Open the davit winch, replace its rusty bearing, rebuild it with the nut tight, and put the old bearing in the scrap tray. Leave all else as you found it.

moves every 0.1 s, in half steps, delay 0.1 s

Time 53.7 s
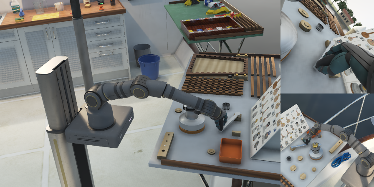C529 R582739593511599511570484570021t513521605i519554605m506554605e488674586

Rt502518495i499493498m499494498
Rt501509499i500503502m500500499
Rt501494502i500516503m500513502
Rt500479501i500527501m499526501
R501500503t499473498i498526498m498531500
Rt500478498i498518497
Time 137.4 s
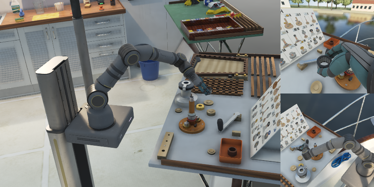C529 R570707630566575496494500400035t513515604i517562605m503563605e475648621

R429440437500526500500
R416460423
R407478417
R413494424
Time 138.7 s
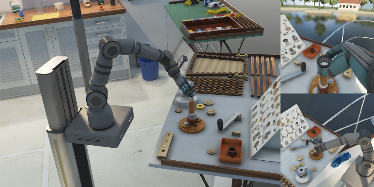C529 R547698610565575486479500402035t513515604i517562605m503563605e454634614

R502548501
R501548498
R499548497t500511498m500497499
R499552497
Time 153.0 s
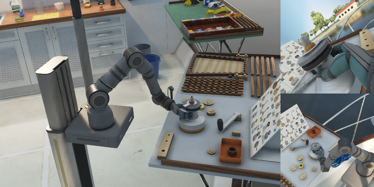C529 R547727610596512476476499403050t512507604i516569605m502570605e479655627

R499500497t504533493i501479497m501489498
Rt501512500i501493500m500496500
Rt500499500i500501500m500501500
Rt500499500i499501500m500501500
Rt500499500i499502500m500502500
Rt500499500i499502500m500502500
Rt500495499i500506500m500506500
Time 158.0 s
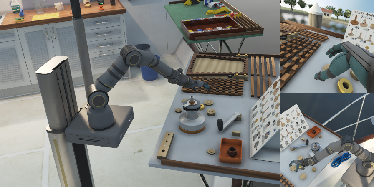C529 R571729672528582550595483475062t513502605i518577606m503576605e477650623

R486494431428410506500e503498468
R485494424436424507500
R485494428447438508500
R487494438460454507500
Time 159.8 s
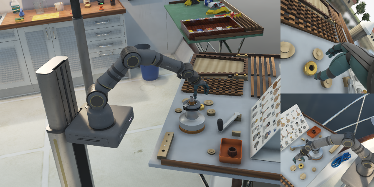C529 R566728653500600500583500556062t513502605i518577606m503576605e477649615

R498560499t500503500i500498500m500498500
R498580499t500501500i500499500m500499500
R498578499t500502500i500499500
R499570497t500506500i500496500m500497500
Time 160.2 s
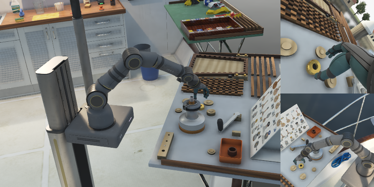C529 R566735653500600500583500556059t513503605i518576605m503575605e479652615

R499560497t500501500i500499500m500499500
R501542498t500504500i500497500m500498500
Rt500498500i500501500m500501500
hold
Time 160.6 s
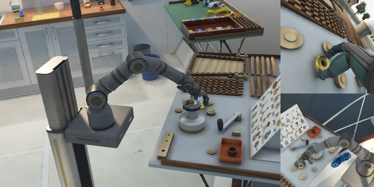C529 R566746653500600500583500556055t513506605i518573606m503573605e483656614

Rt500501500i500498500m500497500
Rt500503500i500496500m500495500
Rm500495500
Rt500503500i500496500m500495500
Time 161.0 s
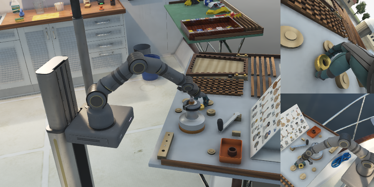C529 R566747653500600500583500556052t513507605i518572605m504571605e484657614

Rt500503500i500495500m500495500
Rt500503500m500495500
Rt500504500i500495500m500495500
Rt500499500i500499500m500499500
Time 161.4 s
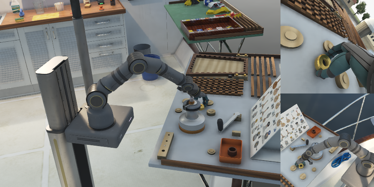C529 R566746653500600500583500556044t513509605i518567606m504565606e484657614

Rt500504499i500497499m500499499
Rt500509499i500495499m500498499
Rt500512499i500494499m500497499
hold
Rt501512499i500492499m500495499
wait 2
R497470497
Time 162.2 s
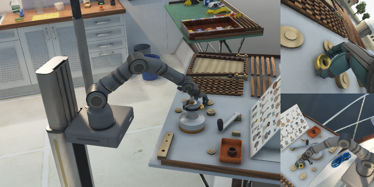C529 R566747653500600500583500556042t513511605i518565605m503564605e484657614

R497440492
R493404482500496500500
R488384471500494500500
R485372463500492500500
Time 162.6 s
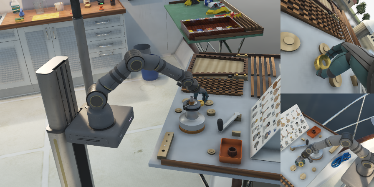C529 R565737651500600500583500556042t513511605i518565605m503564605e481653614

R483370458500492500500
R480372455502492501500
R478376449501492503500
R475384437501492503500
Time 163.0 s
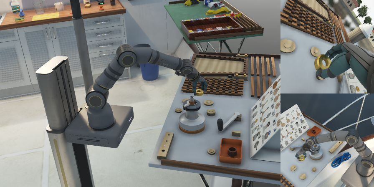C529 R563717645500600500580500560041t513511605i518565605m503564605e472645610

R471394426500492500500
R463418408
R456440394
R452468384
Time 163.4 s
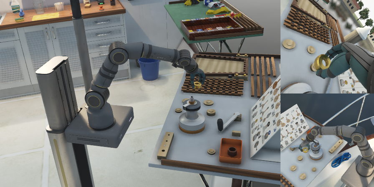C529 R558700633500600500578500563041t513511605i518565605m503564605e464639606

R453486382
R458500395
R465504415499500502500
R477504447
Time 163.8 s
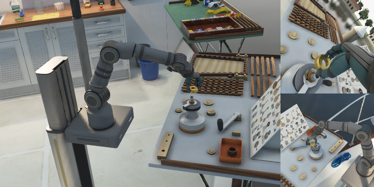C529 R550698615500600500578499563041t513510605i518565605m503564605e456635603

R488500471
hold
R499498497
hold
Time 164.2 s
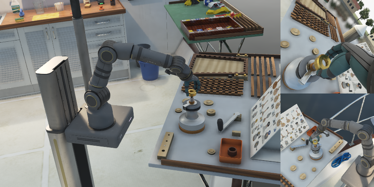C529 R548698610500600500578500563041t513511605i518565605m503564605e454635602

hold
R500514500
R500528500
R500540500
R500540500
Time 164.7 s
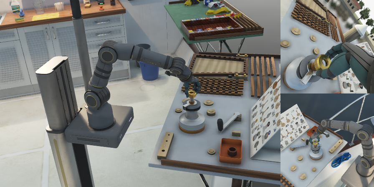C529 R548701610500600500577500563041t513511605i518565605m503564605e455635601

R498538499
R501534498
R499524497
hold
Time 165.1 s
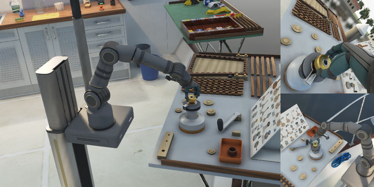C529 R548707610500600500577500563041t513511605i518565605m503564605e456636601

R498504499
R498500499
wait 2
Rt501506500i499496500m500498500
Rt500501500i500499500m500499500
Rt500499500i500501500m500501500
Rt500498500i500502500m500502500
Rt500498500i500502500m500502500
Rt500497500i500503500m500503500
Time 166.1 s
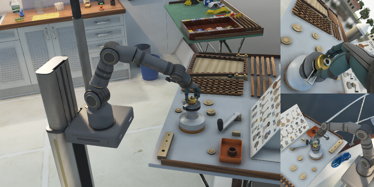C529 R548709610500600500577500563046t512509605i518568605m503567605e457636600

Rt500494500i500507500m500509500
hold
hold
Rt501499500
R502500516t501497500i500503500m500503500
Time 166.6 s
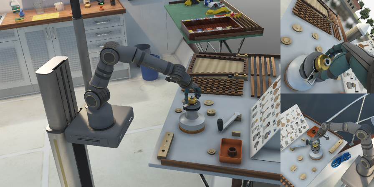C529 R548709610500600500577500563058t512503605i518574605m503575605e457636600

R506500548i500503500
R518500571t500498500
R536500574
R556500552
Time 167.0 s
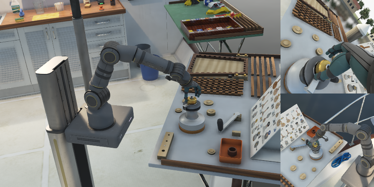C529 R549709615500600500578500563066t513499604i518577605m503577605e457636602

R573500518t499505500
R570500480t496506500
R553500442t493506500
R519502425t490502500
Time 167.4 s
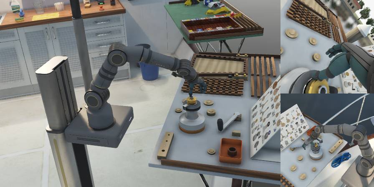C529 R558709622499600500578501563063t519502604i518577605m503578605e465640602

R479502421t491497500
R447502445t494493499
R427500477t499491499
R432500517t502491499
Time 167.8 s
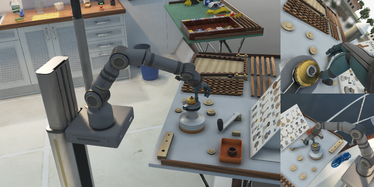C529 R559709611500600500578500563057t507508605i518577605m503578605e465641598

R448500550t505493500
R482500568t507496501
R519500571t508499501
R552500551t507503501
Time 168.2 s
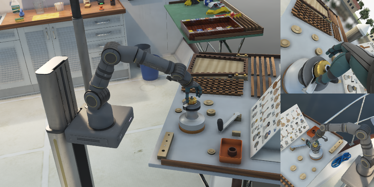C529 R549709616500600500577500563070t508495603i518577605m503578605e457636601

R574500516t504506501
R570500478t500508501
R552500444t494508501
R519502425t492505501e514512482
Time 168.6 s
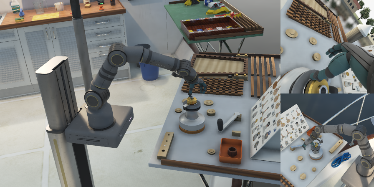C529 R558709622499600500578501563066t523499604i518577605m503578605e465640601

R481502422t490499500
R446504442t490492499
R426504475t495486499
R429502518t500486499
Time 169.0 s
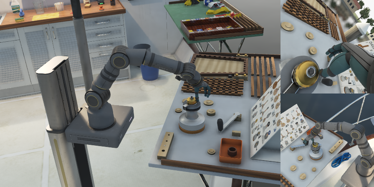C529 R559709611499600500578501563054t509511605i518577605m503578605e465641599

R447500551t504489499
R482500568t506495499
R518500569t508500500
R551500548t506503501
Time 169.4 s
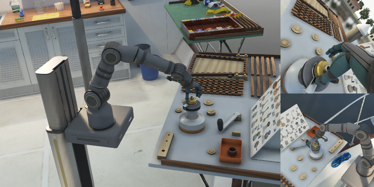C529 R549709616500600500577500563071t508494603i518577605m503578605e458636601

R571500517t503505501
R570500480t499506501
R552500444t494507501
R522502424t490505500
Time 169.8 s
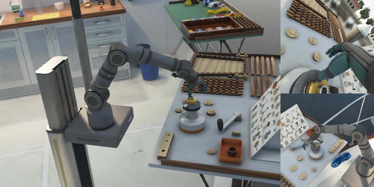C529 R558709622499600500578501563067t523498604i518577605m503578605e465640602

R482504420t488499500
R449506441t489492499
R425504477t495487499
R426500499t499491499i500497500m501497500
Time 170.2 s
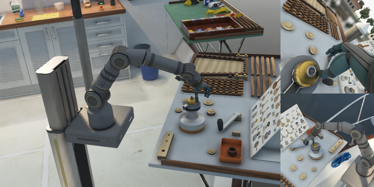C529 R559710611500600500578500563055t509510604i518577605m503578605e465641598

R443500502t504495500
R463500495t506499501
Rt505502501m500499500
Rt503503501
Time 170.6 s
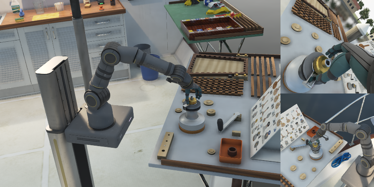C529 R549710611500600500578500563062t509500604i518575605m504575605e457636600

hold
Rt501502500
hold
R501500503t501498500i500503500m500503500
R504500530
R511500561
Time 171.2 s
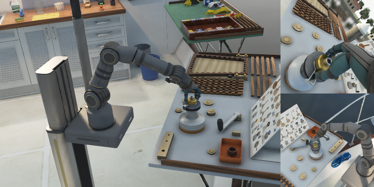C529 R548710610500600500578500563059t512503604i518575605m504575605e457636600

R529500575
R546500565
R566500535
R574500499t497505501
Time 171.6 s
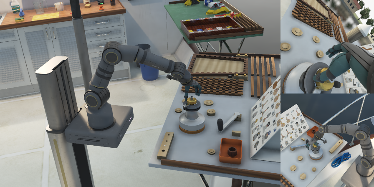C529 R551710620499600500577501563068t515497604i518577605m504578605e459637602

R561500459t495505501
R538502431t491504500
R499502421t491500499
R463502430t492494499
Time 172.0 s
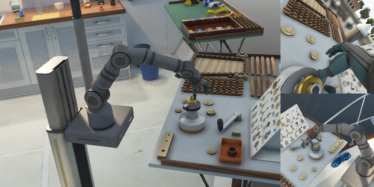C529 R561710619499600500578500563057t516508606i518577605m504578605e467642600

R437500460t496490499
R426500490t500493499i500497500m500497500
R436500503
R452500499t505499500
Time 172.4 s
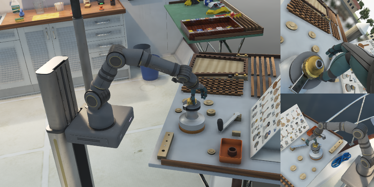C529 R554710610500600500577500563062t505503604i518577605m504577605e462639598

R473500493t506501500
Rt505502501
hold
hold
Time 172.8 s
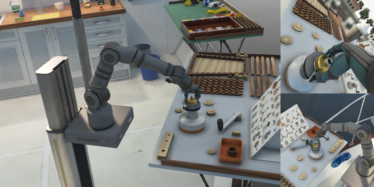C529 R548710610500600500577500563060t511502604i518575605m504575605e457636599

Rt501501500
hold
Rt500502500i500499500m500499500
Rt500507500i500495500m500497499
R501500498500488500500t500501500i500499500m500499500
R501500498500466500500
